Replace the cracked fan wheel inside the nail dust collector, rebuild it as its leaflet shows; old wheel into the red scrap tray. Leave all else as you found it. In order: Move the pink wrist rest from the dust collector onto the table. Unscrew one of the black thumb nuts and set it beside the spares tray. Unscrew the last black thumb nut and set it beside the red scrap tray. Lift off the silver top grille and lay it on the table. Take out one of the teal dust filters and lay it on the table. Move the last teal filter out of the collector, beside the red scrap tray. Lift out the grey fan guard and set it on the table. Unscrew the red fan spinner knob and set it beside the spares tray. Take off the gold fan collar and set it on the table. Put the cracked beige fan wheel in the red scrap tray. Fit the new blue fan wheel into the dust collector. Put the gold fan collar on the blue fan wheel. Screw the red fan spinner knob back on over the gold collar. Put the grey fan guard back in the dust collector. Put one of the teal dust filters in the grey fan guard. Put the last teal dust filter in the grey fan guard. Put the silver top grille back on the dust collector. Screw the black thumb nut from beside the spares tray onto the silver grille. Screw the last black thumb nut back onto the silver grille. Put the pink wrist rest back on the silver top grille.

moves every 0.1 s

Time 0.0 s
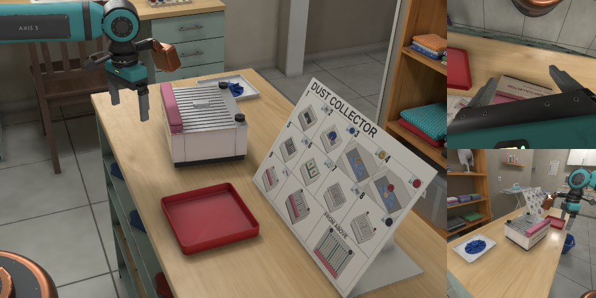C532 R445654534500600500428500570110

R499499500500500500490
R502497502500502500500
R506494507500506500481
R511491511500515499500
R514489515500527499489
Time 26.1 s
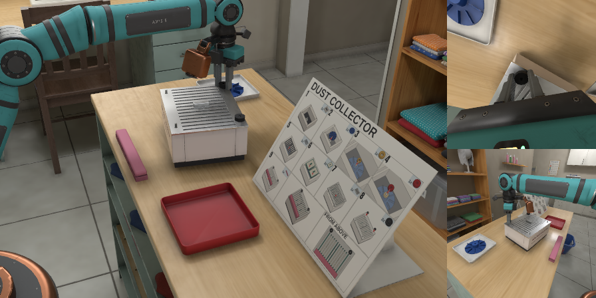C532 R503664592500600500583500444026

R498498500500477500500
R498498500500454500500
R499498500500435500500
R499498500500426500500
R499498500500423500500
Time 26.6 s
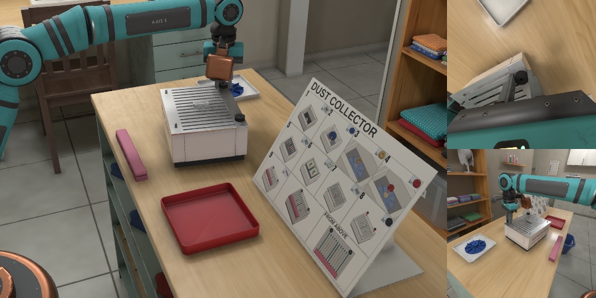C532 R503664592500600500600500507026

R499498500500423500500
R499498500500422500500
R499498500500422500500
R499498500500422500500
R499498500500422500500
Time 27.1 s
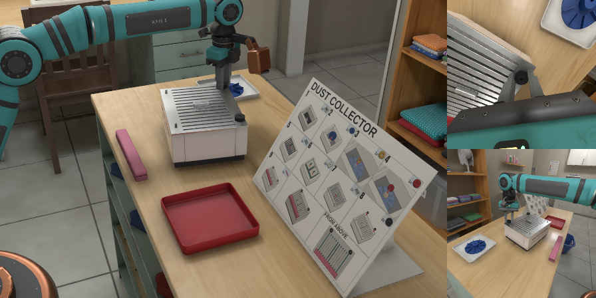C532 R503664592500600500545500589026

R499498500500422500500
R499498500500422500500
R499497500500422500500
R499497500500422500500
R499497500501422500500
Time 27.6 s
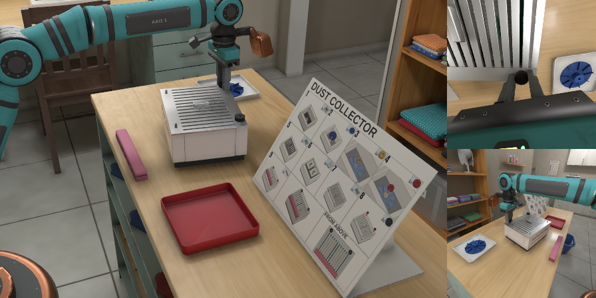C532 R503664592500600499446500584026

R499497500501422500500
R499497500501422500500
R499497500500422500500
R499497500500422501500
R499497500500422501500
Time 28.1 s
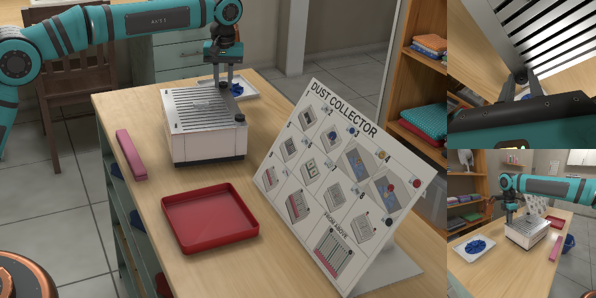C532 R503664592500600500400500495026

R499497500500422501500
R499497500500422501500
R499497500500422500500
R498497500500426500510
R498497500500445500500
